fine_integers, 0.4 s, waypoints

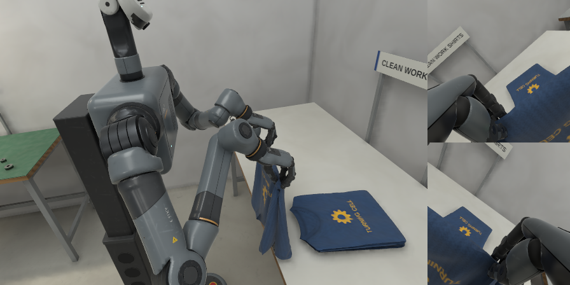R 438 -104 1147, 10 1 -99, 99 1 10, 2, tips 18 34 124, 24 53 126, 6 53 125, -13 48 121. L 441 99 1146, 11 0 -99, -99 1 -11, 5, tips 13 -32 124, 24 -53 126, 6 -54 125, -13 -50 122. Base. Camera 263 -707 1655, -1 86 -51, 99 -5 -11
43812,-10428,114652,21686,21816,1266,234,1846,3416,12397,2401,5339,12578,560,5261,12462,-1261,4766,12126,44134,9892,114587,-21580,21781,-1171,462,1273,-3238,12398,2396,-5274,12562,560,-5425,12535,-1279,-4976,12199,0,0,0

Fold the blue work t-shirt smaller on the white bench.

43812,-10413,114111,21679,21818,1278,0,1937,5498,11643,2300,4024,11968,560,4652,12157,-1211,4710,12097,44144,9887,114098,-21588,21770,-1178,0,1940,-5464,11637,2302,-4034,12032,560,-4674,12173,-1220,-4814,12043,0,0,1
